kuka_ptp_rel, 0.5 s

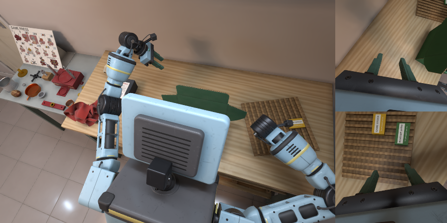R joints 135 63 -90 121 -104 103 106, 490 -358 105, 27 -32 -91, -78 -63 -1, 70. L joints 129 23 -51 44 -91 101 -45, 691 214 251, 19 -52 -83, -94 -34 0, 46. Torso joints 334. Base. Camera 68 -144 1034, 41 27 -87, 30 -94 -15

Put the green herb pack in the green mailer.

R: PTP_REL {A1 -0.62, A2 5.66, A3 -2.83, A4 -12.01, A5 -2.91, A6 -1.44, A7 -2.00}
L: PTP_REL {A1 -0.04, A2 0.00, A3 -0.01, A4 -0.08, A5 0.00, A6 -0.03, A7 -0.08}
